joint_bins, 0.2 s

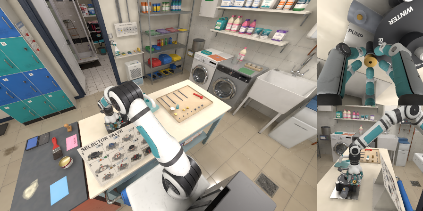R joints -14 45 87 -1 48 131, 652 146 101, 1 -1 -100, -45 -89 0, 38, tips 0 -27 147, 26 -9 146, 16 22 146, -16 22 146, -26 -8 147. Torso joints 767. Base. Head -33 44. Camera 12 143 856, 59 -39 -70, -55 -83 0

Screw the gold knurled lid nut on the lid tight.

128 128 128 129 128 48 62 128 128 128 128 128 128 128 128 128 128 128 128 128 128 128 128 128 128 128 128 128
